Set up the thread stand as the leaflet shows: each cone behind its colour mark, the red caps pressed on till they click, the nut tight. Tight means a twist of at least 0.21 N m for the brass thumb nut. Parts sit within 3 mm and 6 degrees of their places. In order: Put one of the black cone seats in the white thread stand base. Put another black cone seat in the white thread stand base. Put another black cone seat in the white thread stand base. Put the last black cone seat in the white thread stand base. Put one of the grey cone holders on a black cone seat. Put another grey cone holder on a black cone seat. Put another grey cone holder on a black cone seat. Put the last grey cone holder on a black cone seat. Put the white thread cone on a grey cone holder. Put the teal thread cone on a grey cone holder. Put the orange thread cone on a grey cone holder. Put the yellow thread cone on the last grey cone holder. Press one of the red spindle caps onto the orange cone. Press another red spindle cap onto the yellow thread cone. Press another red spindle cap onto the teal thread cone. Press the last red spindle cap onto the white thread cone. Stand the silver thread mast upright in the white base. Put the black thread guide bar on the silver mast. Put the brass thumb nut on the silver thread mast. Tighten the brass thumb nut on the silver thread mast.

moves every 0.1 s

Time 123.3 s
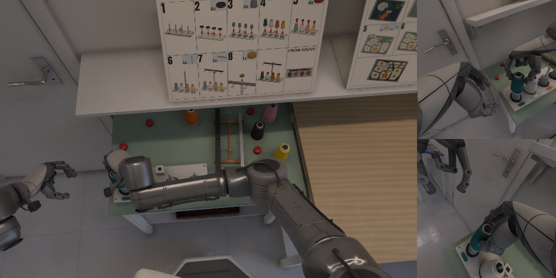C565 R420748330480597487443500582035t515526634i526577635m507577635r488547560e534698309 L389732319534594500499500400046t513481634i526418635m507418635r489456571e340640224

R501534499t501517496e495511488
R501526499t501517496e495509490
R502519499t501517496e496507492
R501515499t501517496e496505493
R501510499t501508498i499496499m500495498e496503495
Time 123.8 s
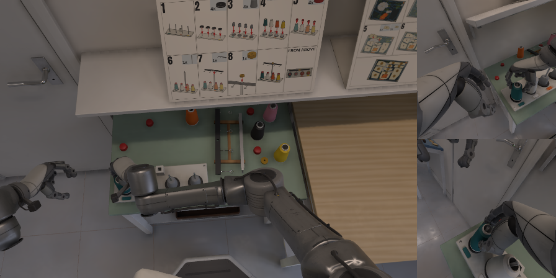C565 R420763330480597487443500582035t515526634i526577635m507577635r488547560e533703304 L389732319534594500499500400046t513481634i526418635m507418635r489456571e340640224

R501504499t500499500i500499500m500499500e497502498
Ri500501500m500501500e498500499
R501499499
Rt500501500i500502500m500501500
Rt500499500m500501500
Rt499496500i500504500m500505500
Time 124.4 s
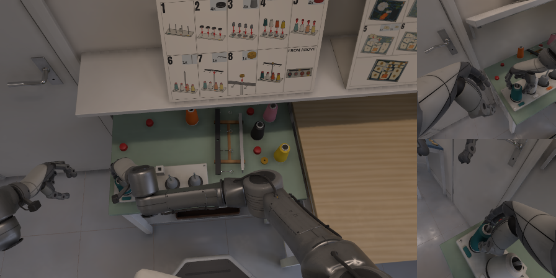C565 R420764330480597487443499582039t514524634i526579635m507579636r488547560e533703303 L389732319534594500499500400046t513481634i526418635m507418635r489456571e340640224

Rm500505500
Rt499496500i500502500m500503500r500499502
R501494499t500498500r501498506
R501484499m499499500r501497507
R502476499t500497500i500503500m499502500r500498507
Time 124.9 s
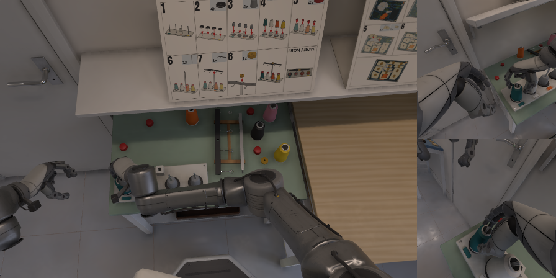C565 R420761330480597487443499582047t513519634i526582635m507583636r489545566e533702304 L389732319534594500499500400046t513481634i526418635m507418635r489456571e340640224

R501472499r500499505
R504476504501502500500e502491511
R510484511501505501500r500500502
R518491521500508502500
R526494532501511503500
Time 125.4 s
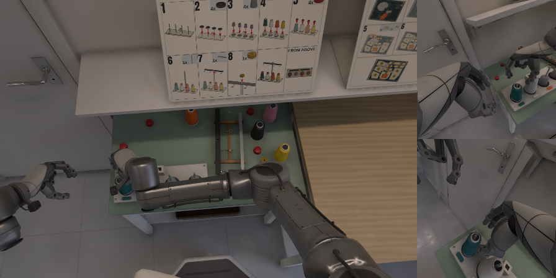C565 R423751334478597489448498585052t513517634i526585635m507585636r489543571e538700308 L389732319534594500499500400046t513481634i526418635m507418635r489456571e340640224

R533497539502514503500
R535498541503515504500e522504500
R535500540504515504500e520503499
R536502540504515503500
R536503540505514502500
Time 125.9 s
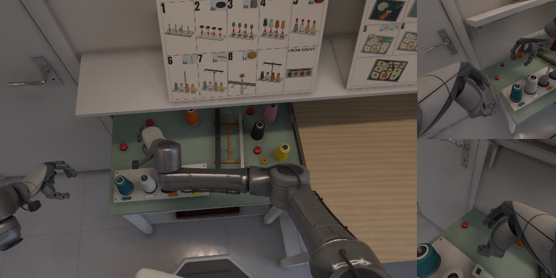C565 R440750356470596500472491596052t513517634i526585635m507585636r489544571e550702307 L389732319534594500499500400046t513481634i526418635m507418635r489456571e340640224

R535505539505514502500
R535506539505515501500e508503498
R536506540505515501500e506500500
R536505540504515501500
R536505539503515501500
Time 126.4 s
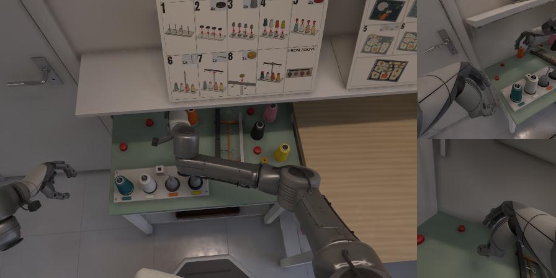C565 R462754381470594517502483598052t513517634i526585635m507585636r489544571e555704306 L389732319534594500499500400046t513481634i526418635m507418635r489456571e340640224

R535506538503514500500
R533506537503514500500e494496505
R528506532502513500500
R521506523502509500500
R512504513501505500500
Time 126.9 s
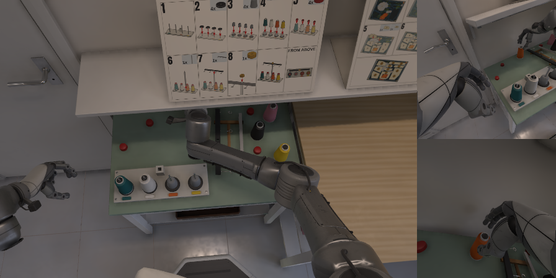C565 R478758400475593527524479595052t513517634i526585635m507585636r489544571e553703307 L389732319534594500499500400046t513481634i526418635m507418635r489456571e340640224

R506501504
R502499499501501500500
hold
hold
hold
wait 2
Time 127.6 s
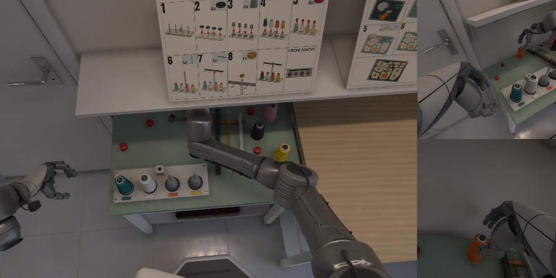C565 R479758401476593528526479594052t513517634i526585635m507585636r489544571e553703307 L389732319534594500499500400046t513481634i526418635m507418635r489456571e340640224

R500499499
hold
hold
hold
R500506499
R500513499
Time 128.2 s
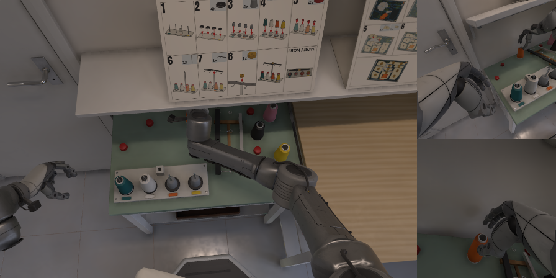C565 R479760401476593528526479594052t513517634i526585635m507585636r489544571e552703307 L389732319534594500499500400046t513481634i526418635m507418635r489456571e340640224

R500518499
R501519499t500502500i500498500m500498500
R501517499t501506500i500495500m500494500
R501513498t501509500i500492500m500491500
R502506498t502510500i500490500m500490500
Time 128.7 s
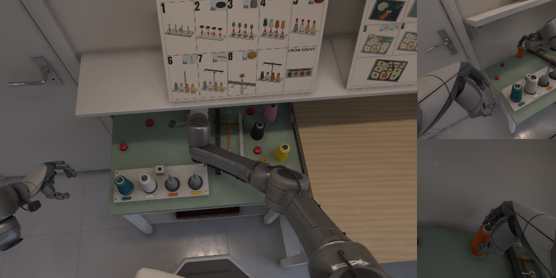C565 R478769401476593528526479594045t514520634i526582635m507581636r489544571e547705305 L389732319534594500499500400046t513481634i526418635m507418635r489456571e340640224

Rt501509500i500490500m500494500
R501499499t500502499i499500500m500498499
Rt501509498i499498499m500496498r500500498
Rt501515496i498495498m500493497r500500497
Rt501517496i499493498m500492497r500500497
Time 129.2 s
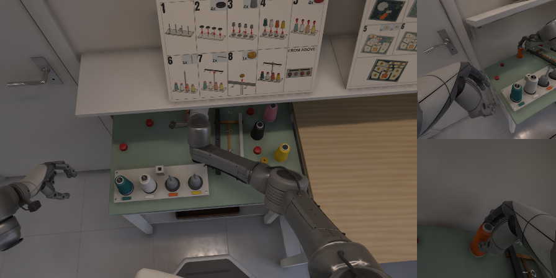C565 R479770401476593528526479594036t514525634i526577635m507577635r489544569e547705304 L389732319534594500499500400046t513481634i526418635m507418635r489456571e340640224

Rt501517496i499491498m500490497r500500497
Rt501517496r500500497
R501497499t501517496r500500497
R500491496500500500500t501517496r500501497e504497504
R499483491t501517496i499492499r500501497
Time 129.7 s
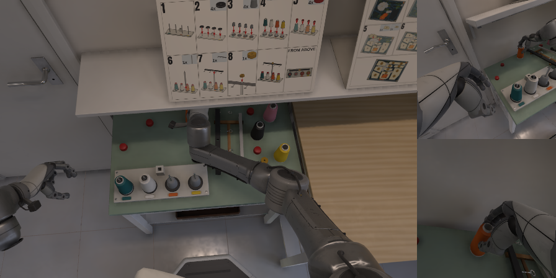C565 R478768401476593528526479594035t514525634i526576635m507576635r489544565e548705305 L389732319534594500499500400046t513481634i526418635m507418635r489456571e340640224

R497476480t501517496r500501497
R494474468500499500500t501517496r500501497
R491473461t501517496
R489474457500499500500t501517496r500501499e511507491
R490475456499498500500t501517496r500501499e509506492
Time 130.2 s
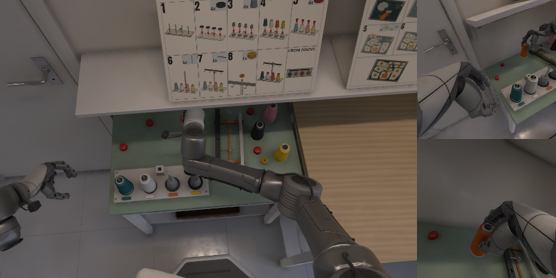C565 R475756386475593528526479594035t514525634i526576635m507576635r489545561e557708301 L389732319534594500499500400046t513481634i526418635m507418635r489456571e340640224

R490476456499498500500t501517496e506507491
R489476456499497499500t501517496e503508491
R489475456500496499500t501517496e501507492
R490476455500496500500t501517496e500506492
R491476455499496500500t501517496e498506492
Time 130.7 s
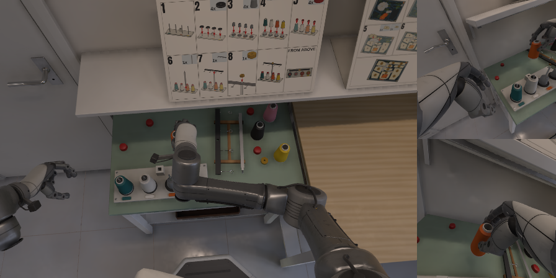C565 R468742360474593526520478596035t514525634i526576635m507576635r489546560e560713295 L389732319534594500499500400046t513481634i526418635m507418635r489456571e340640224

R491477454499496500500t501517496e496506491
R491479454499495500500t501517496e494507491
R491483456500495500500t501517496e493507491
R493489461500496500500t501517496e493506490
R495498472500497500500t501517496e496505492
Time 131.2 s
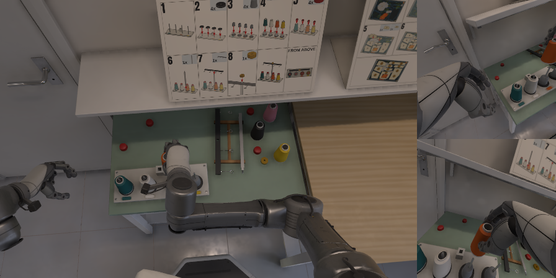C565 R463733339472593524513479597035t514525634i526576635m507576635r489546560e559717290 L389732319534594500499500400046t513481634i526418635m507418635r489456571e340640225

R498506483499497500500t501517496m500491498
R500505492t501517496
Rt501517496
Rt501517496
Rt501517496
Rt501517496
Rt501517496
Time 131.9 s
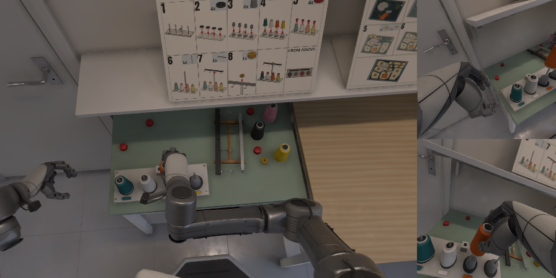C565 R462734333471593522510480597035t514525634i526576635m507576636r489546560e559718288 L389732319534594500499500400046t513481634i526418635m507418635r489456571e340640225

R501501499t501517496m499491497
R501509500500500499500t501517496
R500518500t501517496
R500527500t501517496
R501535499t501517496e505503493
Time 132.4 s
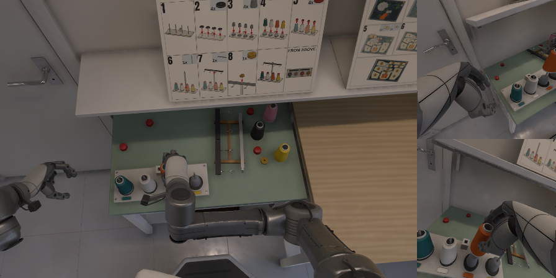C565 R462742333472593522510480597035t514525634i526576635m506576636r489546560e559719286 L389732319534594500499500400046t513481634i526418635m507418635r489456571e340640225

R502539499t500517496e505503493
R502538499t500517496e503504492
R502530499t500517496e501504494
R501522499t500517496e500502495
R501517499t500517496e499502497
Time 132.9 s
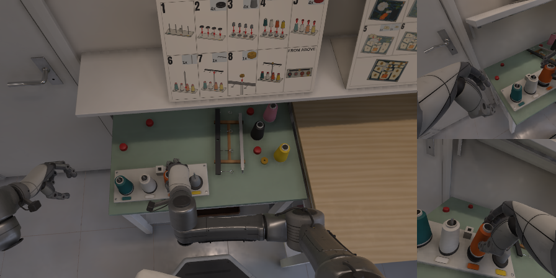C565 R462760333472593522510480597035t514525634i526576635m506576636r489546560e561721282 L389732319534594500499500400046t513481634i526418635m507418635r489456571e340640225

R501513499t500513497i499494498m500494498e499501498
R502507499t500504499i500498499m500498499
R501502499t500499500i500501500m500501500
hold
Rt500499500i500501500m500501500
Ri500501500
Rt500497500i500503500m500503500
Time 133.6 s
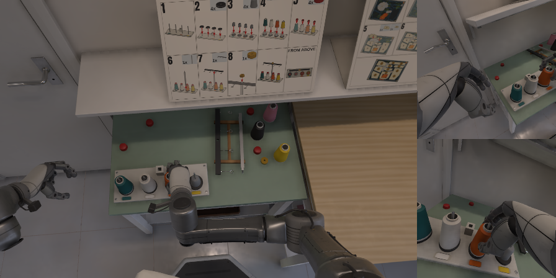C565 R462764333472593522510480597040t514523634i526579635m506578636r489546560e561721281 L389732319534594500499500400046t513481634i526418635m507418635r489456571e340640225

Rt499495500i500504500m500505500
Rt499496500m500504500r500500501
R501497499t500499500r500498505
R501489499r500499506
R501480500t500499500i500502500m500501500r500499506
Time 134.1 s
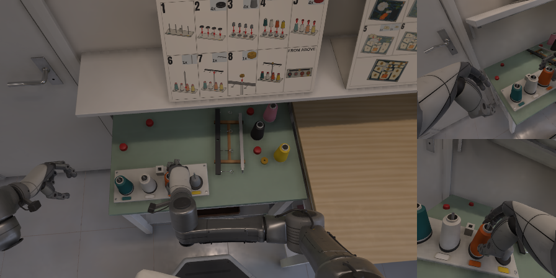C565 R462763333472593522510480597047t513519634i526582635m506583636r489545564e561721281 L389732319534594500499500400046t513481634i526418635m507418635r489456571e340640225

R501474500t500497500i499503500m500502500r500499506
R502471499e499496508
R507478500499500500500i500501500r500499503
R514487502498500499500
R527492504498500500500r500500501
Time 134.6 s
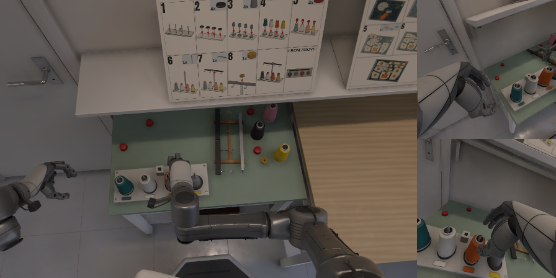C565 R465751333472594521509481598052t513516634i526585635m506585636r489543571e563720284 L389732319534594500499500400046t513481634i526418635m507418635r489456571e340640225

R540494506498500500500e536494501
R548495507497500500500e543490501
R551496509497500500500e546488499
R552498511498500500500e547486497
R552500512498500500500e546483497
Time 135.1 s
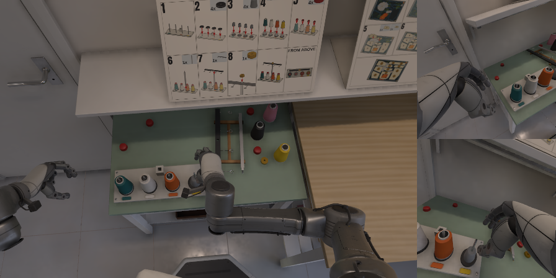C565 R490749338472595516509486599052t513516634i526585635m506585636r489544571e587714283 L389732319534594500499500400046t513481634i526418635m507418635r489456571e340640225

R551501513497500500500e544481496
R551501514497501500500e542479495
R551502515498501499500e540477495
R550503516498500499500e537476494
R550504517498500500500e535474494
